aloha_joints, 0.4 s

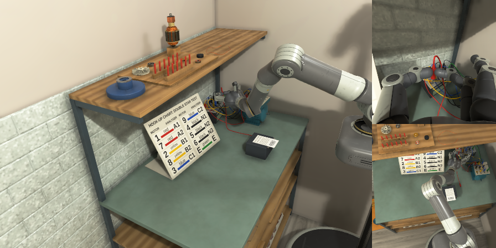R joints -26 59 -37 107 55 -59 119, 795 -196 235, 82 -56 -9, -56 -83 -1, 2, tips 0 -15 158, 30 95 176, 0 11 161, -30 95 176. Torso joints 849. Base. Camera 160 1200 910, 47 -73 -49, -86 -51 -6
[-0.448, 1.030, -0.645, 1.873, 0.957, -1.028, 2.077, 0.02, 0.000, -0.015, 0.158, 0.030, 0.095, 0.176, 0.000, 0.011, 0.161, -0.030, 0.095, 0.176, 0.849, 0.000, 0.000, 0.000]

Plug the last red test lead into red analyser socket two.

[-0.351, 1.203, -0.634, 1.615, 1.026, -1.007, 2.027, 0.00, 0.000, 0.002, 0.147, 0.030, 0.094, 0.176, 0.000, -0.016, 0.141, -0.030, 0.094, 0.176, 0.849, 0.000, 0.000, 0.000]
